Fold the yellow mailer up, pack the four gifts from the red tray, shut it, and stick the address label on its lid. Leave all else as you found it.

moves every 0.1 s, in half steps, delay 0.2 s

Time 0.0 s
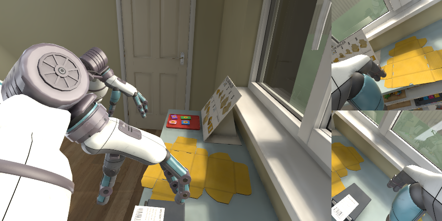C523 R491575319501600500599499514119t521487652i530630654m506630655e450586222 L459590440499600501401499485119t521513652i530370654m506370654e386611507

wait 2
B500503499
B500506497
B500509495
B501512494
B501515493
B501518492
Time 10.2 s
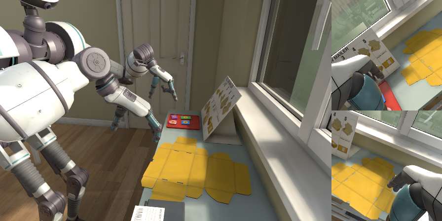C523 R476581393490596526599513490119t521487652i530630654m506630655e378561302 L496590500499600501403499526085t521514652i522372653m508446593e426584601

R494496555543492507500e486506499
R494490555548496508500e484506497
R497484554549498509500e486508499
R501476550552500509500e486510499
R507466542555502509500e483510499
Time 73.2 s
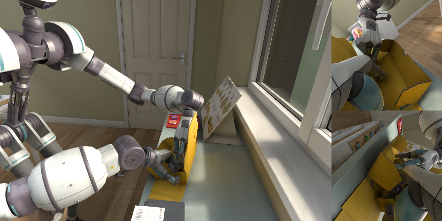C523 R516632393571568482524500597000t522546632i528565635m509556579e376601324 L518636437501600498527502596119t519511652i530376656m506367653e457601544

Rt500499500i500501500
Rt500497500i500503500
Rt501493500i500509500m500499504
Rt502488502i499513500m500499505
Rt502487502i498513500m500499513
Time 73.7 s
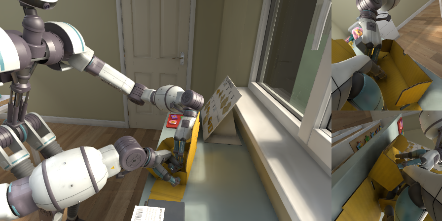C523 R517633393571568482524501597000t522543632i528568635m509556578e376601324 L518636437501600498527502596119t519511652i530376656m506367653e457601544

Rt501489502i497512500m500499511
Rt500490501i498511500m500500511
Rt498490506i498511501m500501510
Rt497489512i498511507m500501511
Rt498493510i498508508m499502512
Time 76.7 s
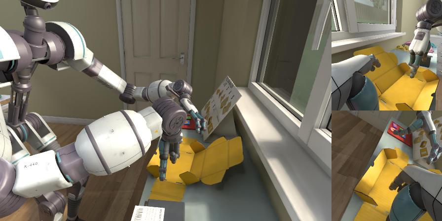C523 R505622395494598479530522593083t521486652i521626654m508554593e407586330 L519617456468581450434519573119t521545630i530341631m506340631e436608570

R499544502497500500500 L509522505488468518500
R500540500 L509526502488468518500
R498540499 L508530499489468520500
R498542499i500506498 L510536498489468520500
R500540497i501508498 L512540495489468520500
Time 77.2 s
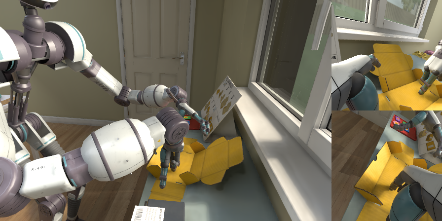C523 R505630396493597478531523592083t521486652i521624654m508554593e408589333 L522621457472570434414513550119t521545630i530341631m506340631e427614572

Ri501508497 L514544493489468520500
Ri501509497 L512542492488470518500
Ri501509497 L508530494491480514500
L505514497498490506500
Ri501510497
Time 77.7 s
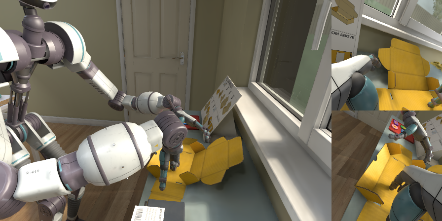C523 R505631396495598482531519593083t521486652i521626654m508554593e406590332 L524630455481558421403501524119t521545630i530341631m506340631e417621569

Ri501510496
Ri501511496
hold
L506504499
L508506499
L511506499
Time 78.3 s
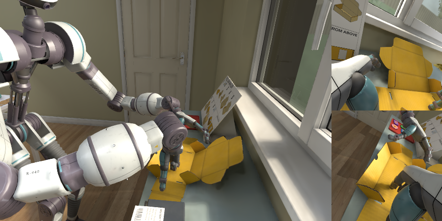C523 R505631396495598482531519593085t521486652i521629653m508554593e405590332 L524630455482558420402500522119t521545630i530341631m506340631e416623568

hold
L507504501
Ri502507498
hold
L504506498
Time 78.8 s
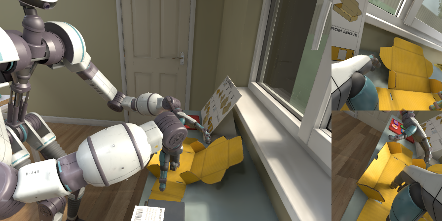C523 R505631395495598482531519593086t521486652i521630652m508554593e405590332 L525631455482558420402500522119t521545630i530341631m506340631e416623568

L504524483498500496500
Ri501506498 L505546463496500492500
L501548454496500492500
Ri501505498 L497530456498500496500
L493514461
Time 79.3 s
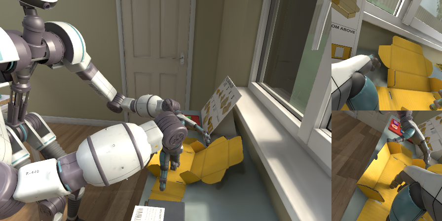C523 R506631396495598482531518593086t521486652i522630652m508554593e405590332 L525634452484557420403503522119t521545630i530341631m506340631e415625565

L492512462
L498510475
Ri502505498 L500508484
Ri502504499 Lt504500501
Ri502502500 Li501500500
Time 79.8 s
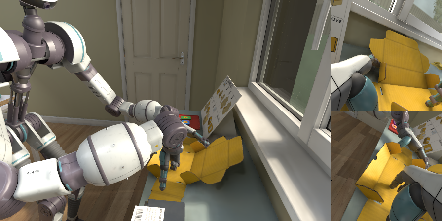C523 R506631396495598482531518593085t521486652i521629652m508554593e406590332 L523638444484557419403505523119t518545629i529340630m506340631e415627559

Ri502500500 Lt505499501
Ri502498501 Lt506499501
Ri502497501
Ri502496502 Lt506499501i502500500
Ri502494502 Lt507499501
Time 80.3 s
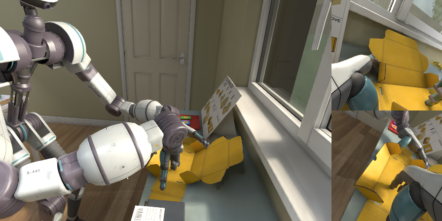C523 R506631396495598482531518593084t521486652i522628652m508554593e406590332 L523638443483557420403505524119t519545629i529340630m506339631e415627559

Ri502493502
Ri502492502
Ri502491502 Lt507498501
Ri502491503
Ri502489503 Lt507498501
Ri502489503
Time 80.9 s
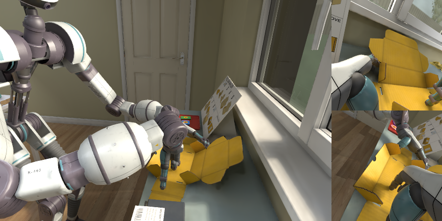C523 R506631397495598483531518593083t521486652i522625654m508554593e406590333 L523638443483557419403506524119t520545629i530340630m506339631e415627559

Lt507498502
Ri502489502
Lm500501501
hold
Lt506497502
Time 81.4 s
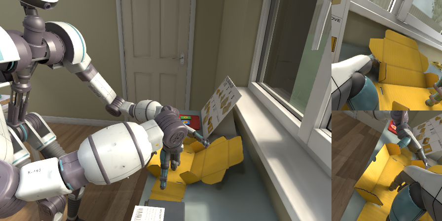C523 R506631397495598483531518593082t521486652i522623655m508554593e406590333 L523638443483557419403506524119t522545629i530341630m506339631e415627559

Lt505497502i502499500m499501500
hold
hold
Ri503490503 Li501499500
hold
Lt504497502
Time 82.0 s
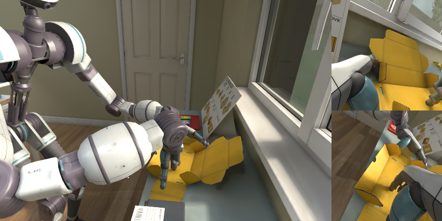C523 R506631397495598483531518593081t521486652i522622654m508554593e406590333 L523638443484557419403506524119t522545630i530341631m506340631e415627559

Ri503491502 Li501499499
Ri503492502 Lm499500500
Ri503493501
Lm498500501
Ri503494501 Lt504496502
hold
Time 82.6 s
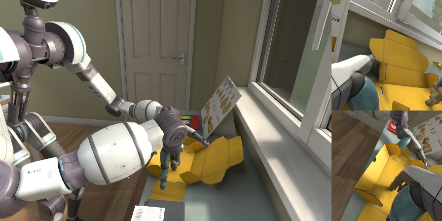C523 R506631397495598483532518593081t521486652i522622655m508554593e406590333 L523638443483557419403506524119t522545630i530340631m506340631e415627559

Ri503493502 L502504491t502496502i500502502m499503502
Ri503492502 L499502494502496504500t500498501m500503502
Ri503491502 L498500496t500493506i500506504m500504502
L497498495503496505500t501486510i500512506m500507503
Ri502490502 L495496493503496505500t502480513i499515508m500509504
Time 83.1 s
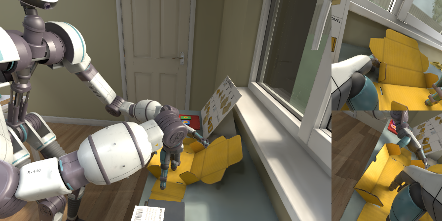C523 R506631397495598483532518593082t521486652i522623654m508554593e406590333 L522638443483557419403505524119t519543631i530341632m506341633e415627559

L495494491502496507500t504481512i500512506m500507503
L497496487502498507500t505482510i500510505m500505503
Ri503490502 L500496487t506484509i500508504m500504502
Ri503491502 L500496487t507486508i500507504m500504503
Lt507488507i500506504
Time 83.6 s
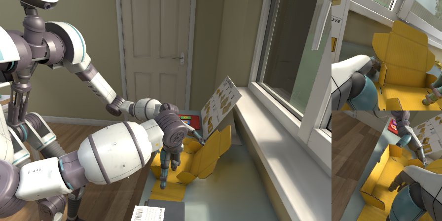C523 R506631397495598482532518593080t521486652i522620655m508554593e406590333 L521636443481557420403501524119t514529640i529355639m506351637e415627560

Ri503491502 Lt507491505m500502502
Ri503492502 L503502490t506492504i501507504m500502502
Lt504490504i501510505m500505503
Ri503493502 Lt504488505i501511506m500506504
Lt505486504i501511505m500506504
